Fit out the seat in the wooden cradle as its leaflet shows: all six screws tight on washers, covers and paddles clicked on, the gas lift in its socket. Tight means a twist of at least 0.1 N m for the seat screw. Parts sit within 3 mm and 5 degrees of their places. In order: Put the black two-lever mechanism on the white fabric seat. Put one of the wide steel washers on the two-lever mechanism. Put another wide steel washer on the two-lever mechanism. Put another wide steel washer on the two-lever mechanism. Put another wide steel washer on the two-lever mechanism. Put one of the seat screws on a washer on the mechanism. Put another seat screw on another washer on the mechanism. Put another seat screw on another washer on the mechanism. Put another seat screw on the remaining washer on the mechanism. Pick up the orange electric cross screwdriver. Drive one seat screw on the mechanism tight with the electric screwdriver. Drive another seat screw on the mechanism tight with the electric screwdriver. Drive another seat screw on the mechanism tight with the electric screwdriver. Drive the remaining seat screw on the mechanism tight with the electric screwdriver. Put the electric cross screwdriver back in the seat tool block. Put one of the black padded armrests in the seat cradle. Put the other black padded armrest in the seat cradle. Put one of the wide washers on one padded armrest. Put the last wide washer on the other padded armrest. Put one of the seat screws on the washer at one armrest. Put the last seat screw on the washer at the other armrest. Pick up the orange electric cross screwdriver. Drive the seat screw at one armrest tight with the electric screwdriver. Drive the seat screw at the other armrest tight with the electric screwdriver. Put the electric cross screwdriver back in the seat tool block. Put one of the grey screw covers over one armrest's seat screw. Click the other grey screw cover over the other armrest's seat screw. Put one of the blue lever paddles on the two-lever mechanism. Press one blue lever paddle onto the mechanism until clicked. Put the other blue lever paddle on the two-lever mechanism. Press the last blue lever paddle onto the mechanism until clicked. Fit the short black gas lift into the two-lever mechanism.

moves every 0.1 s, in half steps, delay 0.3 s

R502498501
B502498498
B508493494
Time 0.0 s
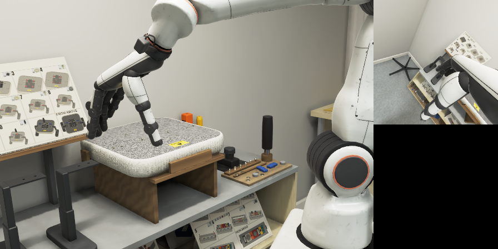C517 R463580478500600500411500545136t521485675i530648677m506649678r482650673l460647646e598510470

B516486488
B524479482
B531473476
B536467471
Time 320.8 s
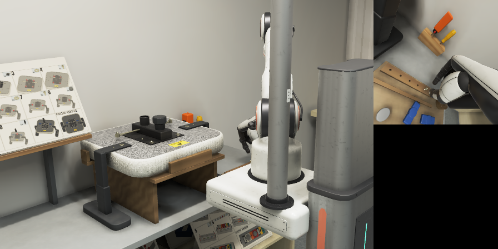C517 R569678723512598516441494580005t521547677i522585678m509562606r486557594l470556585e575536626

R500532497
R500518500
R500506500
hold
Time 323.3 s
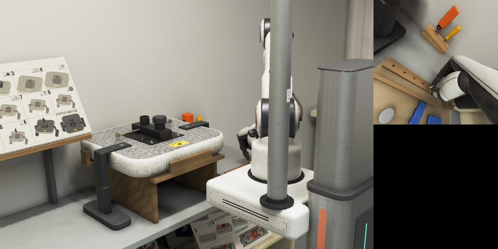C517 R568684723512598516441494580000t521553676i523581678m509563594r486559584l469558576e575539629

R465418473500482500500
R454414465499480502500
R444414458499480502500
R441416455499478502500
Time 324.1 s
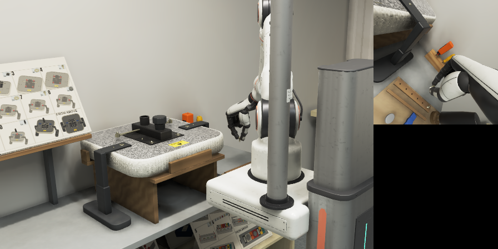C517 R552652711508598521423493563000t521553676i523581678m509563594r486559584l469558576e569520606

R430428450499478502500
R430432450499478502500
R428432449496478502500
R428434449496478502500
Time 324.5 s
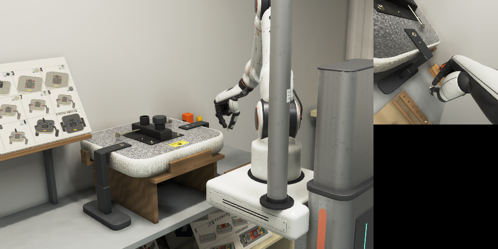C517 R537636701504598522414493550000t521553676i523581678m509563594r486559584l469558576e565514592

R427436448498478503500
R423440445498478503500
R422444444498478503500
R421446446498478503500
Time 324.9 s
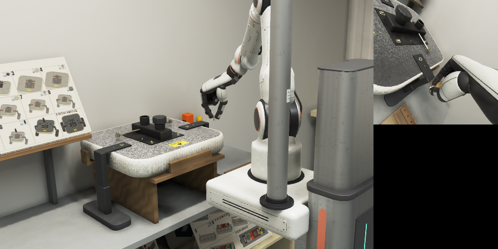C517 R524624691501598522407493537000t521553676i523581678m509563594r486559584l469558576e563511583

R417450444499478502500
R419456442497478500500
R417462441498476503500
R413466440498476503500
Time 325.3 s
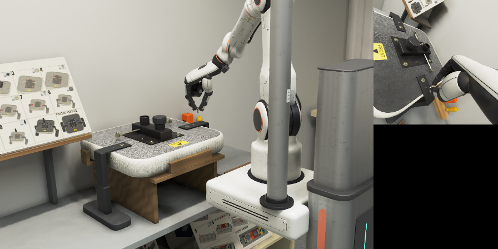C517 R507612679497598522403492522000t521553676i523581678m509563594r486559584l469558576e562509572

R414476438498478503500
R412484435498478503500
R413492436498478503500
R413500436498478503500
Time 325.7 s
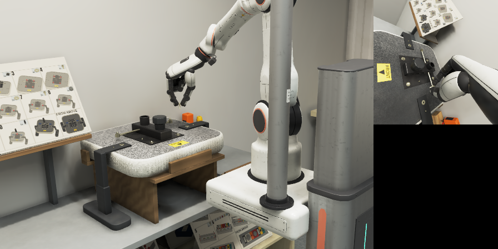C517 R488604665494598520400492505000t521553676i523581678m509563594r486559584l469558576e563508567

R416510435499478504500
R416518435499478504500
R417524434498478503500
R419530435498478503500
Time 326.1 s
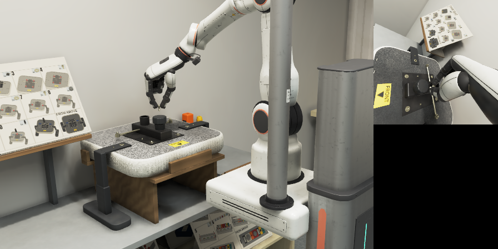C517 R467604650490598518401492487000t521553676i523581678m509563594r486559584l469558576e561508567

R420540436499478504500
R426544438499478504500
R438546446498480503500
R453544459498484503500
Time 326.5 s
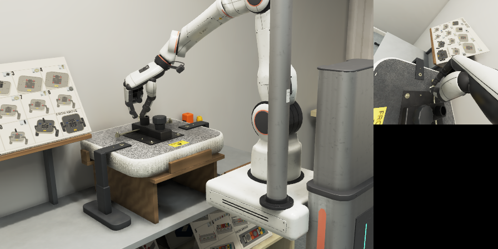C517 R449611635487598516405492471000t521553676i523581678m509563594r486559584l469558576e554509572

R473536476499490504500
R488526489499494504500
hold
R503502500
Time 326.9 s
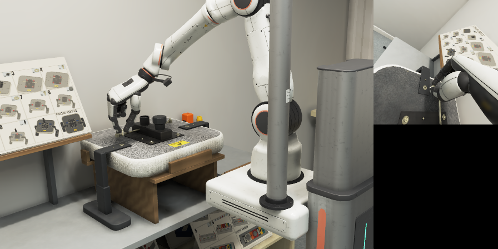C517 R438620626485598514409492460000t521553676i523581678m509563594r486559584l469558576e547511577

R503500500
hold
hold
hold
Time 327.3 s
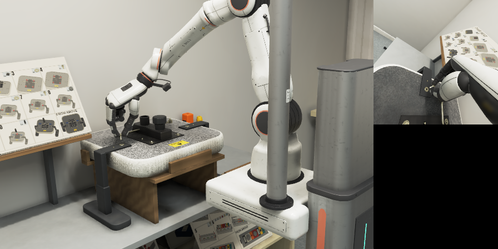C517 R438622625483598513409490459000t521553676i523581678m509563594r486559584l469558576e546512578

R504498501t502506499i500496499
hold
R504498501
hold
hold
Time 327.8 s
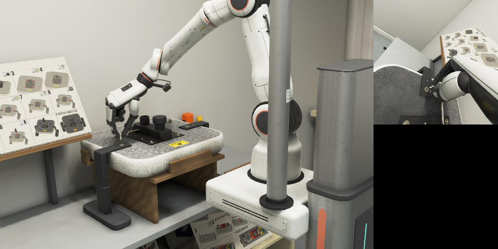C517 R438622625483598513409490459000t522553676i523581678m509563594r486559584l469558576e546512578

hold
R503504500501500498500
R501510498503500495500
R501514498505500493500
R501512498506500495500
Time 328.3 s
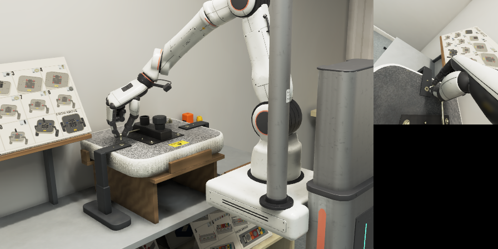C517 R438622626483598513409490459000t522554677i523581678m509563594r486559584l469558576e546512578

R503506500
hold
R503498500
hold
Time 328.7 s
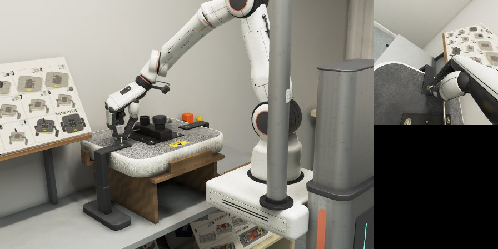C517 R438626626487598517409495459000t522554677i523581678m509563594r486559584l469558576e544512578

hold
Rt500505499i501494499
hold
R504500501
R504502501
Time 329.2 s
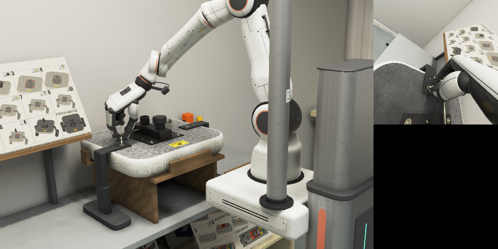C517 R438626626487598517409495459000t522554677i523581678m509563594r486559584l469558576e544512578

hold
R503500500
R501500498
hold
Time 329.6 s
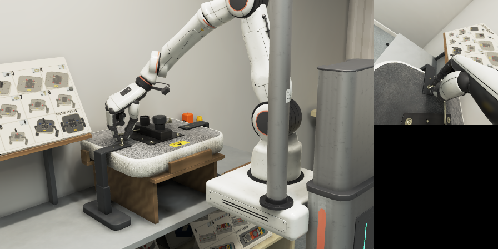C517 R438626626487598517409495459000t522553677i523581679m509563594r486559584l469558576e544512578

R503500500
R503500500
R503502500
R503498500
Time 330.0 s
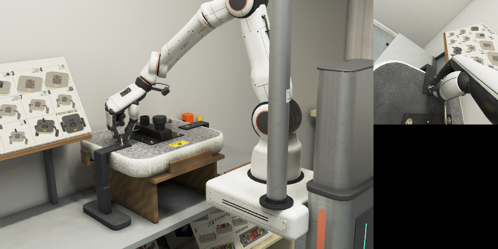C517 R438626626487598517409495459000t522553677i523581679m509563594r486559584l469558576e544512578

hold
hold
hold
hold
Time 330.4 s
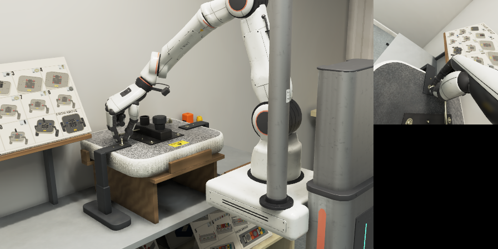C517 R438626626487598517409495459000t522553677i523581679m509563594r486559584l469558576e544512578

hold
R503496500
R503494500
hold
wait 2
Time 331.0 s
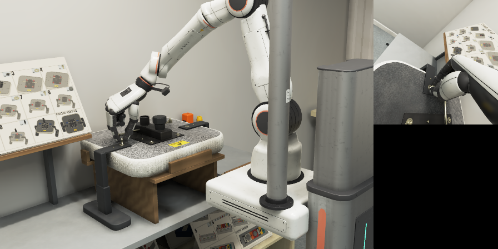C517 R438626626487598517409495459000t522553677i523581679m509563594r486559584l469558576e544512578

hold
R501496498
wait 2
R503500500
hold
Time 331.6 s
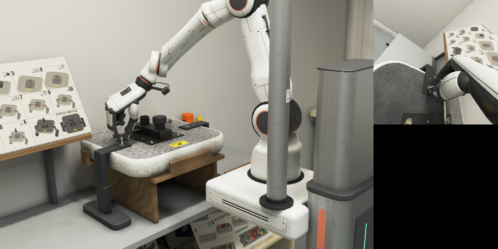C517 R438626625487598517409495459000t522553677i523581679m509563594r486559584l469558576e545512578

R503500500
R503500500
hold
R503500500
R503502500
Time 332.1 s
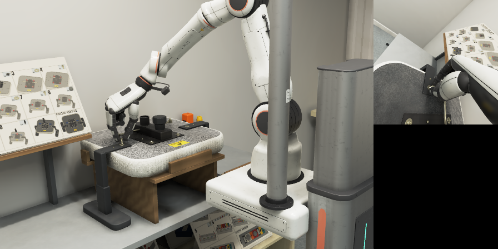C517 R438626625487598517409495459000t522553677i523581679m509563594r486559584l469558576e544512578

hold
R502502501
hold
R501502498
R501504498
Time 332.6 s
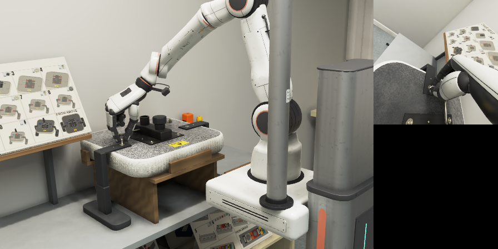C517 R438627625487598517409495459000t522553677i523581679m509563594r486559584l469558576e544512578

hold
R503500500
hold
hold
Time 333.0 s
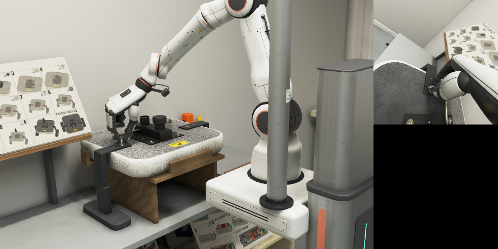C517 R438628625487598517409495459000t522553677i523581679m509563594r486559584l469558576e544512579

hold
Rt500503499i500497499
Rt501500500i500499500
Rt500499500i500501500
Rt500498500i500502500
Rt500498500i500502500
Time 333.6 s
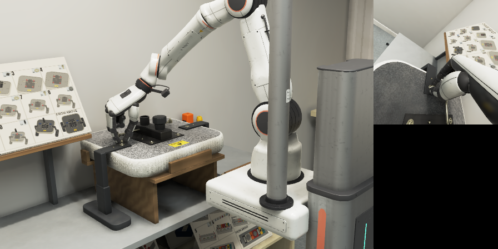C517 R438628625487598517409495459000t522553677i523581679m509563594r486559584l469558576e544512578

Rt500497500i500503500
Rt500496500i499504500m500500503r500500503l500499502
Rm500498505r500501504l501497504
Rt500498499m500498506r500501505l501498504
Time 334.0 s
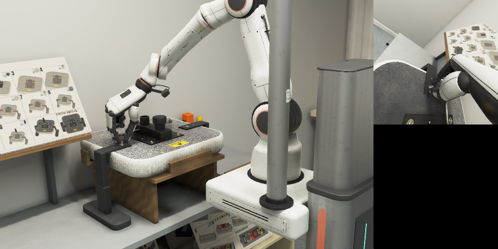C517 R438628625487598517409495459002t522550677i523583679m509563594r486559584l469558576e544512578

Ri500500499m500499507r500500503l501498504
Rm500500503r500500503l501500503
Rm500500503r500499502
R503492500m500501502r500499502l500500502
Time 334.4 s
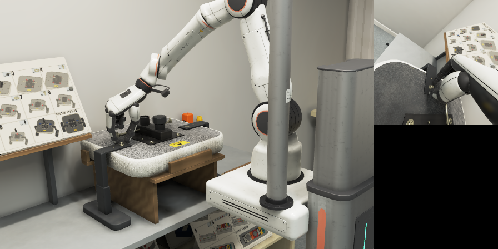C517 R438628625487598517409495459005t522547677i522586679m509561600r486560589l470555580e544512578

R503480500r500499502l500500502
R503468500500504500500t500501500r500499502
R503462500498508499500
R509460504498516499500r500499501
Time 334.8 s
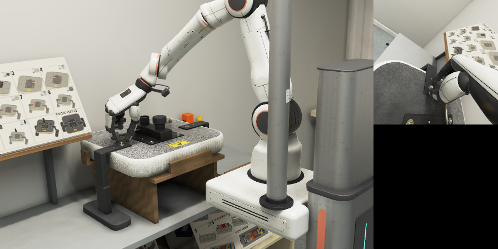C517 R438627625487598517409495459005t522547676i522586678m509562604r486559592l470555583e544512578

R516452512498526499500
R527450517497534500500
R534454522497536500500
R540462526498536499500
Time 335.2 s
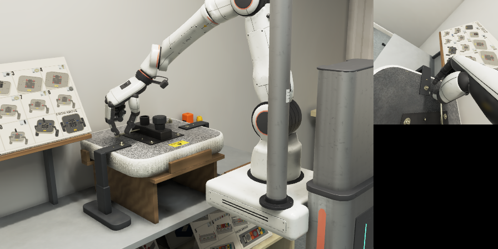C517 R439619626489598517406495468005t522548676i522586678m509562605r486558593l470555584e548511575

R545468530498538499500
R548472532498538499500
R548476532498536499500
R550480533500536500500
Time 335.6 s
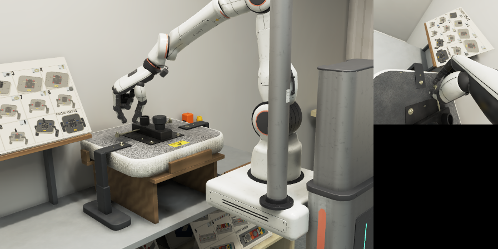C517 R447610631494598517400495495005t522548676i522586678m509562605r486557594l470555584e557509568

R552484534501538498500
R552490534500538497500
R552494537498538499500
R555498537498536499500
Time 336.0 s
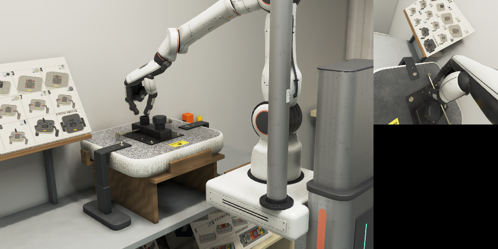C517 R459605639499599516404494526005t522548676i522586678m509562605r486557594l470555584e565508561

R553498536500536500500
R553502536501538498500
R553504536500538497500
R553506536498536499500
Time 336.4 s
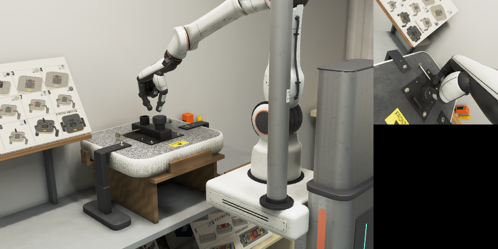C517 R470604647502599513415494553005t522548676i522586678m509562605r486557594l470555584e569508557

R555510537500538500500
R553514536501538498500
R552514537501536498500
R550516536500536500500
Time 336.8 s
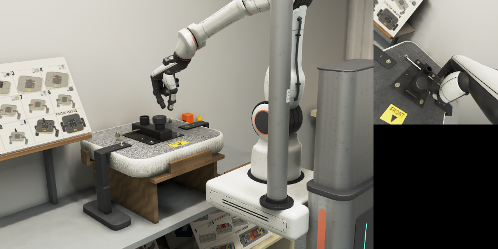C517 R482606655504599510434495575005t522548676i522586678m509562605r486557594l470555584e570509555

R552518534500538500500
R553520533500538500500
R552520534501538498500
R552522534501538498500
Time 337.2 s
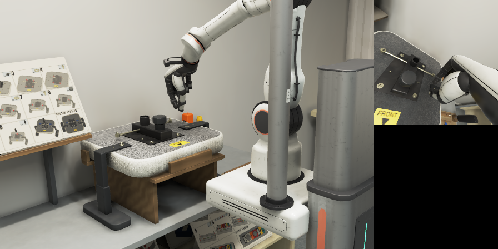C517 R492609663505600508457495590005t522548676i522586678m509562605r486557594l470555584e569508556

R550524533500538500500
R550526533500538500500
R550526533501536498500
R548528532501538498500
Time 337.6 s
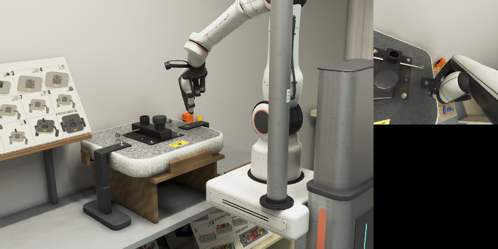C517 R503613670505600506485495599005t522548676i522586678m509562605r486557594l470555584e566508560

R548528532502538501500
R548528532502538501500
R548530532503538500500
R548532532501538498500
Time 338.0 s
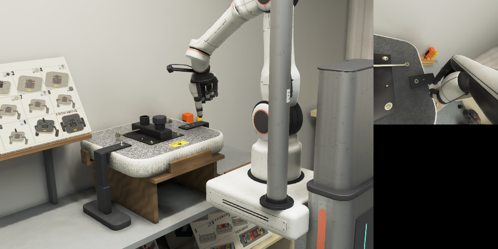C517 R513619678505600504513495599005t522548676i522586678m509562605r486557594l470555584e562508566

R546532533500538500500
R546532533502538501500
R545534530503538500500
R546534528503538500500
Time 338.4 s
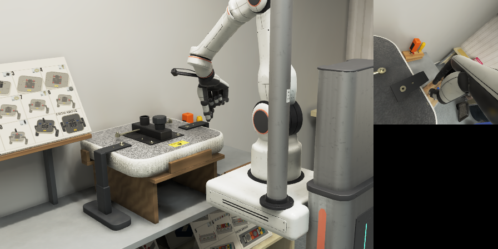C517 R523626685504600503541496591005t522548676i522586678m509562605r486557594l470555584e557509575

R544534529503536500500
R544536531503536500500
R542536530503538500500
R542536530503538500500
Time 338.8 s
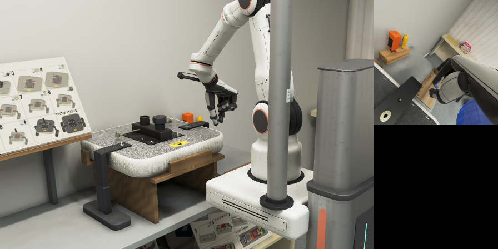C517 R533633692503600503565495576005t522548676i522586678m509562605r486557594l470555584e552512586

R542536530503538500500
R541536529503538500500
R539536528503536500500
R538538529503536500500
